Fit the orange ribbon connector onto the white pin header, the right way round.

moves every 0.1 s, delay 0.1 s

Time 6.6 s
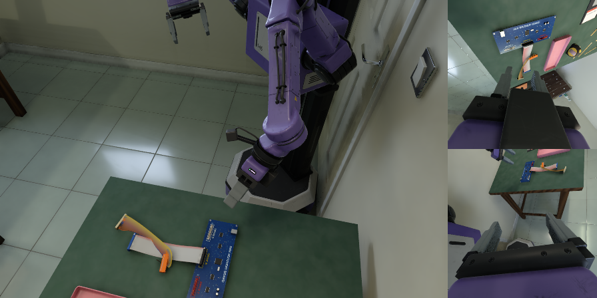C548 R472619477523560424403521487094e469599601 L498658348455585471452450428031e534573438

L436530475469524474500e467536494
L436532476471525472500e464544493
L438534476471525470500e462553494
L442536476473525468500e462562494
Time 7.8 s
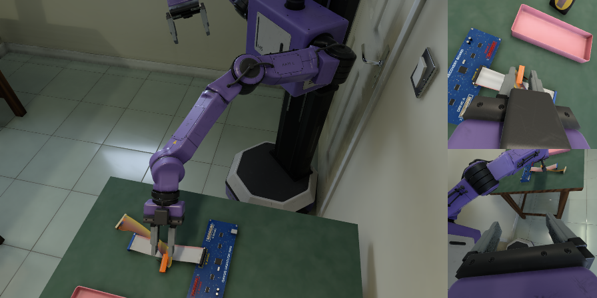C548 R472619477523560424403521487094e469599601 L459686329494572431400498506031e512621430

hold
hold
L500501500
L500502499
L500507497
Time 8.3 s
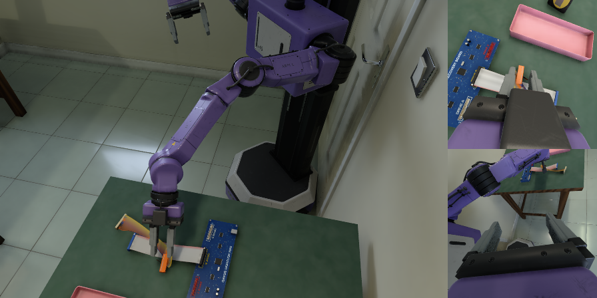C548 R472619477523560424403521487094e469599601 L458687329495571430400500507031e512623429

L500513494
L500519492
L500522490
L500520492
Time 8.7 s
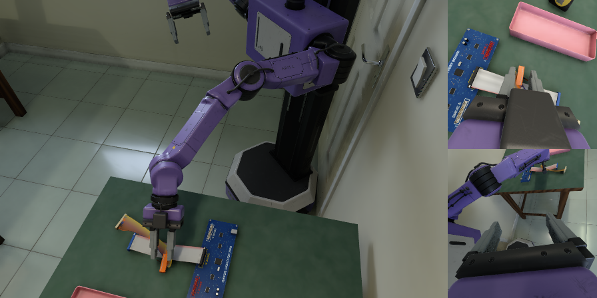C548 R472619477523560424403521487094e469599601 L458691327495571430400500507031e513628426

L500515493
hold
L500504498
hold
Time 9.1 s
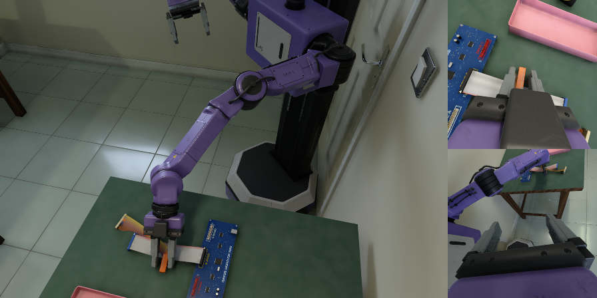C548 R472619477523560424403521487094e469599601 L458695325495571430400500507031e515631423

L500500500500501500469
hold
hold
hold
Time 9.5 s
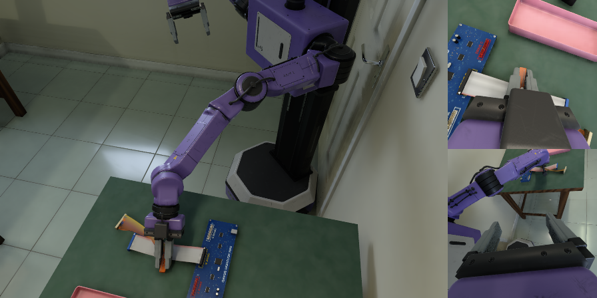C548 R472619477523560424403521487094e469599601 L458696325494571430400500508014e514631423

L500499501
L500493503
L501488506
hold
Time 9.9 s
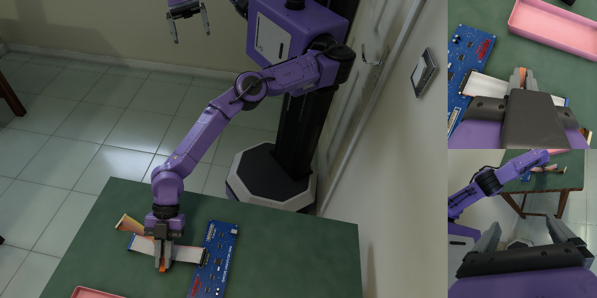C548 R472619477523560424403521487094e469599601 L458695325494571430400500508014e514629425

L501492504
hold
hold
hold
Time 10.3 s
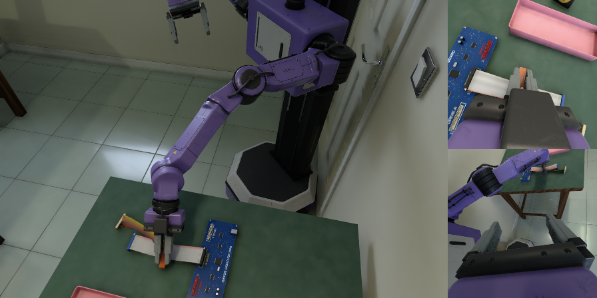C548 R472619477523560424403521486094e469599601 L458692327494571430400500508014e513628426

hold
L502497509500507500500
L505494520500514500500
L510492536500525500500
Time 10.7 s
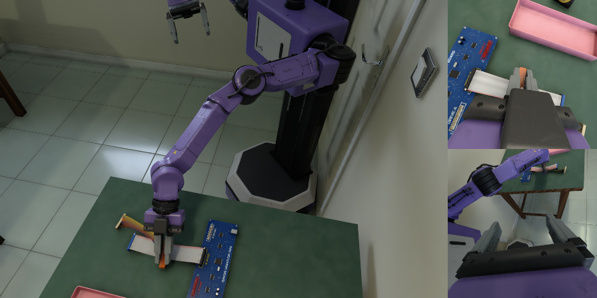C548 R472619477523560424403521487094e469599601 L458692327492571430401500511014e512624429

L516493550500532500500
L519498561499537499500
L519503569500539499500
L515507574500540499500
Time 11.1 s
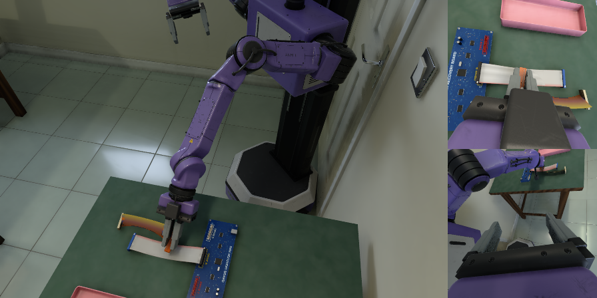C548 R472619477524560424403521486094e469599601 L464690340471570435409500541014e517599433

L511509575501539500500
L509509573501538501500
L510509569501535501500
L512508561501532501500
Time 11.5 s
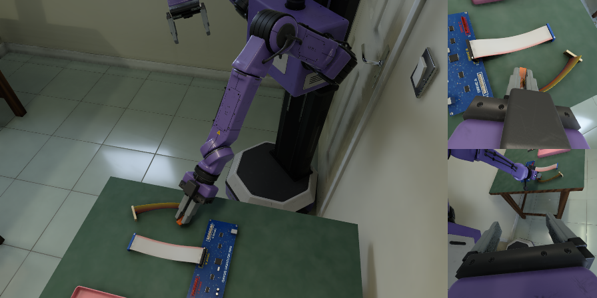C548 R472619477523560424403521486094e469599601 L468693362449571451431501573014e532584419

L515507553501528501500
L520505541501525501500
L526503530501522500500
L530502515501520500500
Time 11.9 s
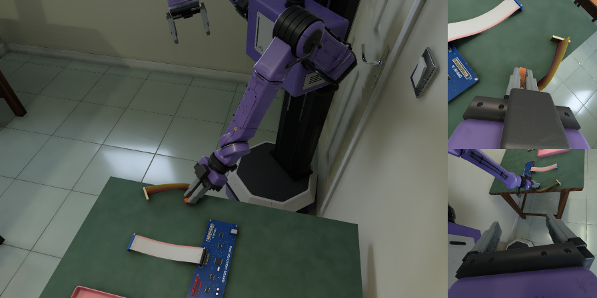C548 R472619477523560424403521486094e469599601 L472695377438571466453501588014e540581412

L531501502501518500500
L527501488501517500500
L521501478501516500500
L509501473501515500500
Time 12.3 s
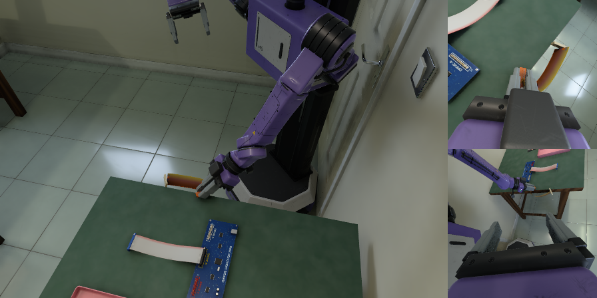C548 R472619477523560424403521486094e469599601 L481695379432571482474500597014e561583397

L500502471500513500500
L492501475500510500500
L490501480499507500500
L492500488
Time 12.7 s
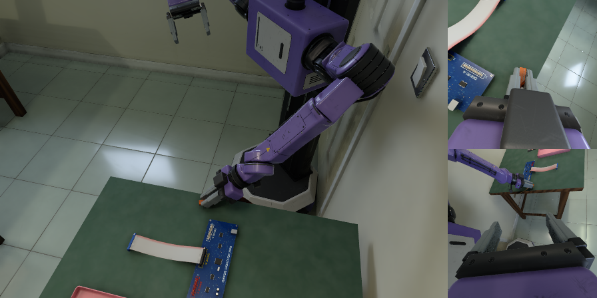C548 R472619477523560424403521486094e469599601 L482695372430571491487500599014e574592388

hold
hold
L500500499
hold
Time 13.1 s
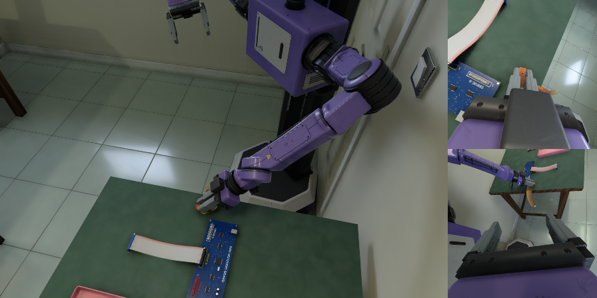C548 R472619477523560424403521487094e469599601 L480695369430571493490500600014e577597385

hold
hold
hold
hold
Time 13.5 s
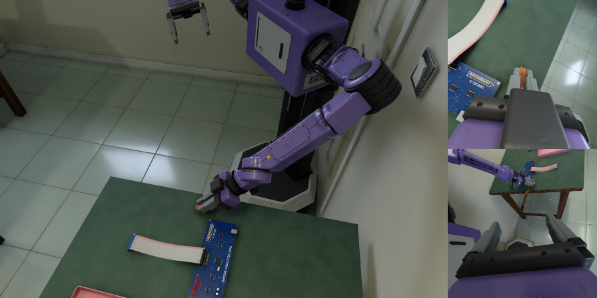C548 R472619477523560424403521487094e469599601 L480696369429571493490500600014e577598385

hold
hold
hold
hold
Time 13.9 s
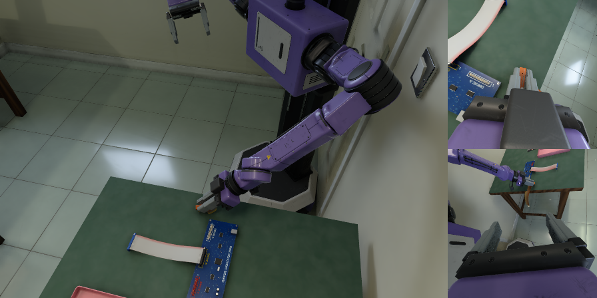C548 R472619477523560424403521486094e469599601 L480695369429571493490500599014e577598385

hold
hold
hold
hold
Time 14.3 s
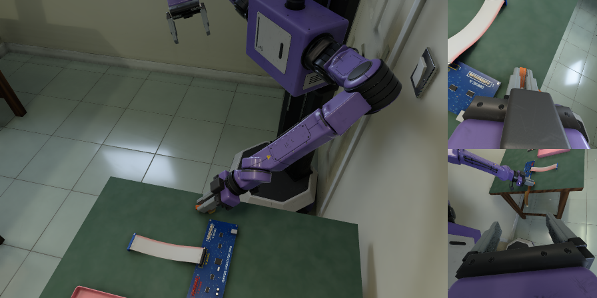C548 R472619477523560424403521486094e469599601 L480695369429571493490500599014e577598385

hold
hold
hold
hold
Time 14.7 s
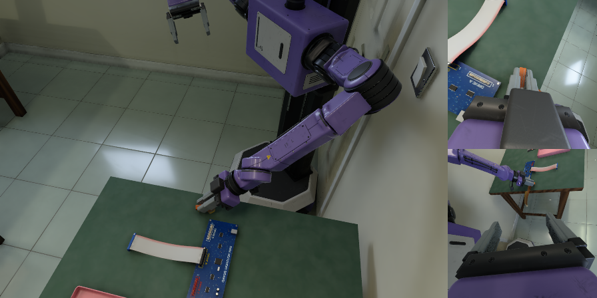C548 R472619477523560424403521487094e469599601 L480695369430571493490500599014e577598385

hold
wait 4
Le504503498
hold
hold
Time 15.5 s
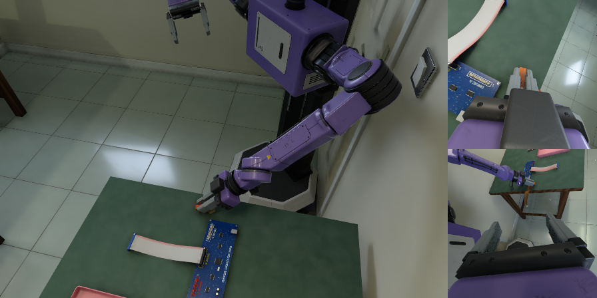C548 R472619477523560424403521487094e469599601 L480696369430571493490500599014e578598385

hold
Le503503498
Le503503498
L500497500e503501499
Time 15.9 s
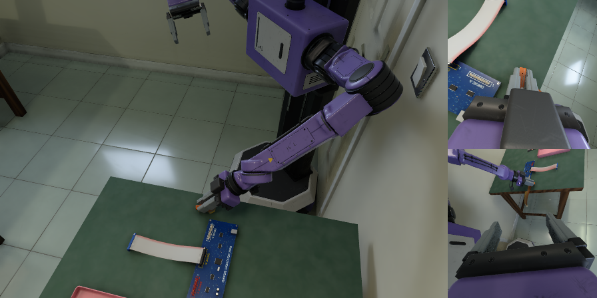C548 R472619477523560424403521487094e469599601 L480696369429571493490500599014e578598385

L500488500500497500500e503492503
L500475499500492500500e502479510
L500459498500482500500e497461520
L501446496500473499500e491445533
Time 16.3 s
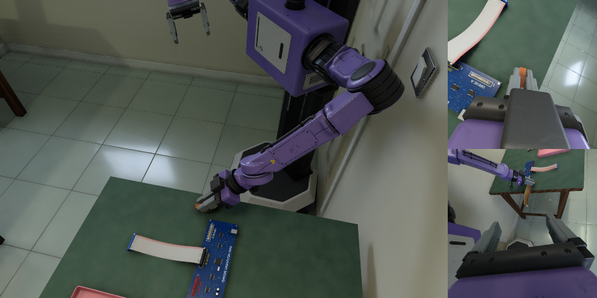C548 R472619477523560424403521487094e469599601 L480692369429570490486500599014e579594387

L503439494500465499500
L504438492500460499500
L506442490500456499500
L507448488500455499500e453444580
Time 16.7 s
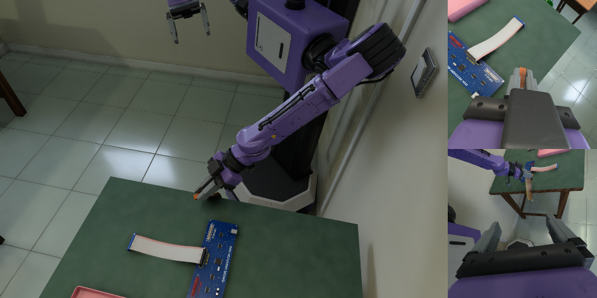C548 R472619477523560424403521486094e469599601 L480674367437571467454499589014e572574402

L508456486499454500500
L508463485499454500500e457474565
L509470485499454500500e465489545
L510477485500455500500e469499528
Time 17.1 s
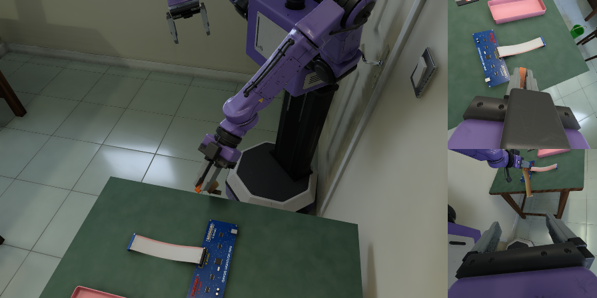C548 R472619477523560424403521486094e469599601 L483660363459570442418500557014e559564422

L511484485500455500500
L511488485501455500500
L510492486500455500500
L510494487500455500500
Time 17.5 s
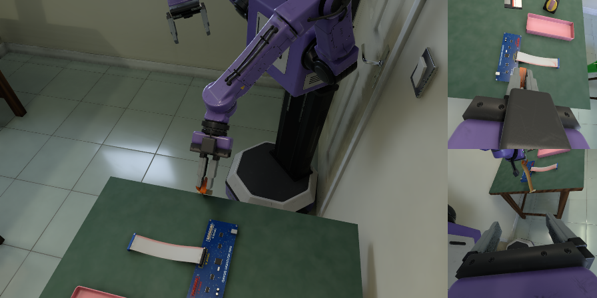C548 R472619477523560424403521487094e469599601 L486655358490571430401500514014e550566426

L510495488500455500500
L510496489500456500500
L508497491500462500500
L506498494500469500500
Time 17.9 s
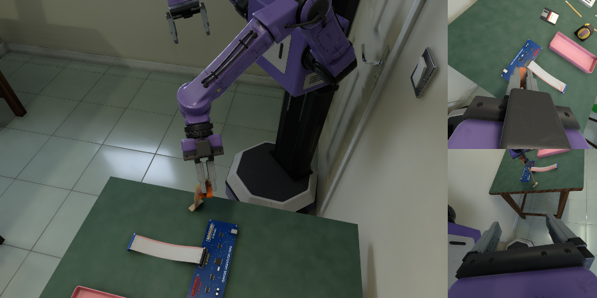C548 R472619477523560424403521487094e469599601 L489653354523571433406500467014e539574425

L504499496500480500500
hold
hold
hold
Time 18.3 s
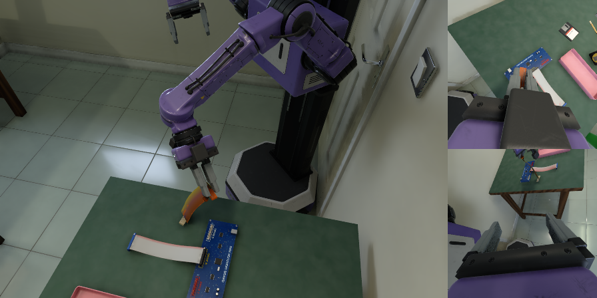C548 R472619477523560424403521487094e469599601 L490653353537571440415500447014e535578424

hold
hold
hold
hold
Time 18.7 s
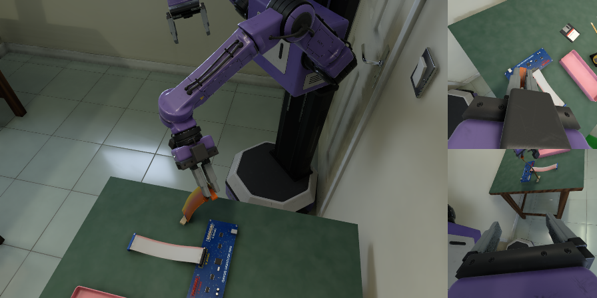C548 R472619477523560424403521487094e469599601 L490653352538571440415500447014e535578424

L506507503e500497504
L512516506500501500500
L520529510
L525538513500502500500
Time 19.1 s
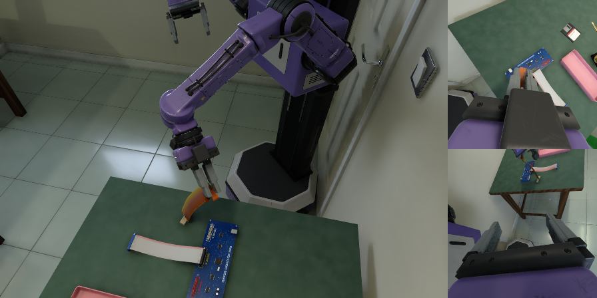C548 R472619477523560424403521486094e469599601 L492655353537571440415500447014e535577425

L528546515500502500500
L529549516500503500500
L527552515501503500500e497505499
L525552514501503500500
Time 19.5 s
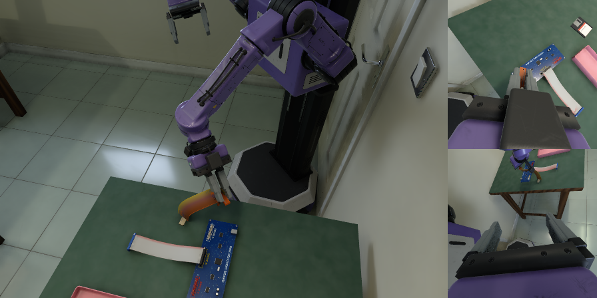C548 R472619477523560424403521486094e469599601 L500669358536570439414500449014e536577424

L522551513501503500500
L518549512500503500500
L515544510500503500500
L513540509500503500500
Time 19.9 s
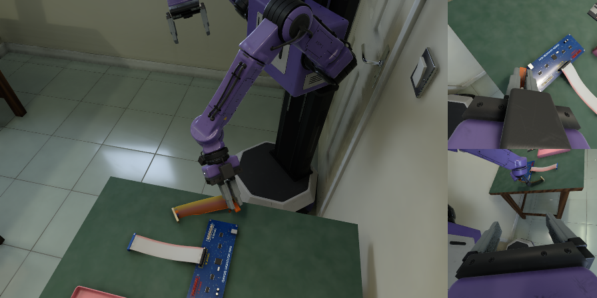C548 R472619477523560424403521487094e469599601 L506683361535571438413500451014e533580424

L510532507
L508524505500502501500
L504515503
hold
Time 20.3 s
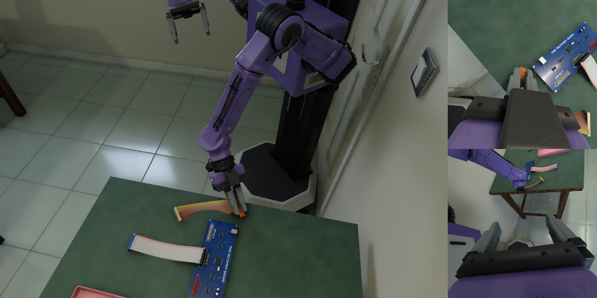C548 R472619477523560424403521487094e469599601 L510694363533570437411500454014e530585423

hold
hold
hold
L500500500500500500517
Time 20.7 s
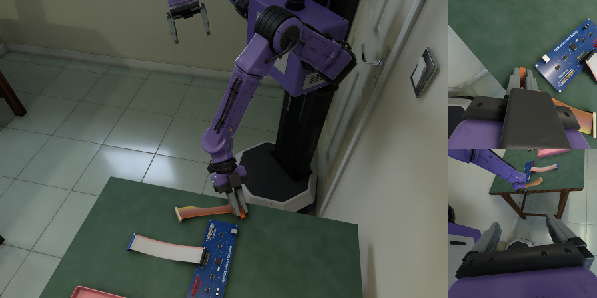C548 R472619477523560424403521487094e469599601 L510696364532571437411499454014e529585423

hold
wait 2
L501499500
L501493500
L500488500501498501507e505491502
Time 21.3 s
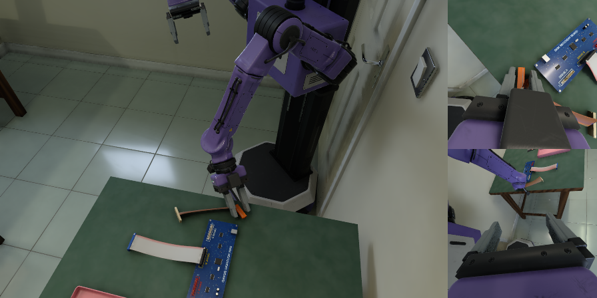C548 R472619477523560424403521487094e469599601 L510696364532571437411500454031e529585423

L500485500504489505500e512489494
L500486501507478510508
L500489501509468514500
L499492501510462515507
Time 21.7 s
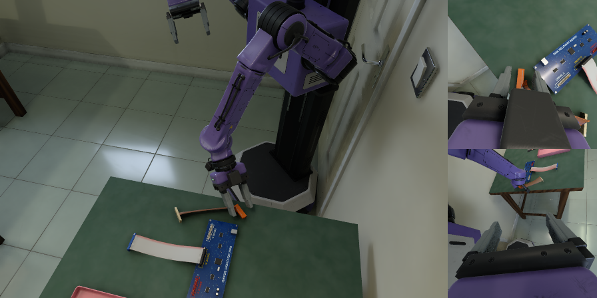C548 R472619477523560424403521486094e469599601 L510692364534574441415497447046e532582422

L499494501510459514500
L499495502509457512509
L499496503509456508500e506515477
L499497503508455505500
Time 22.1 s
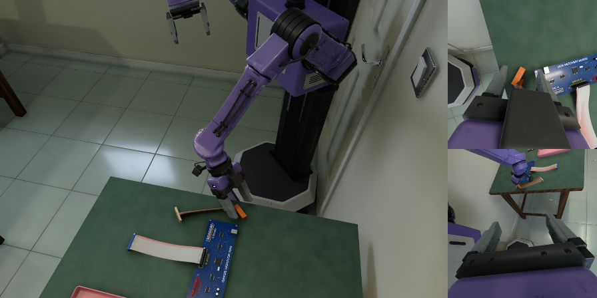C548 R472619477523560424403521487094e469599601 L510689364542585469449493414062e539584411

L499499502507455501500
L498500503506455499500
L498501502505455495500
L498501503505456492500
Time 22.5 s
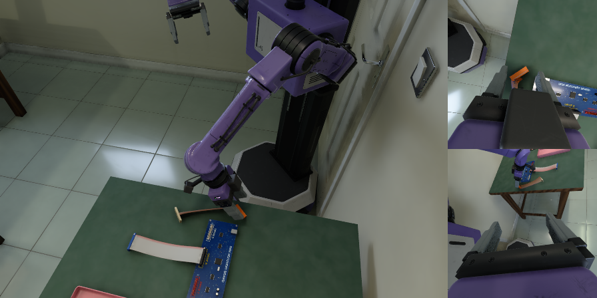C548 R472619477523560424403521487094e469599601 L510689365549587497495500400062e537592405

L499502502504456489500
L499503502504458486500
L500503501503463486500
L500503501503470487500
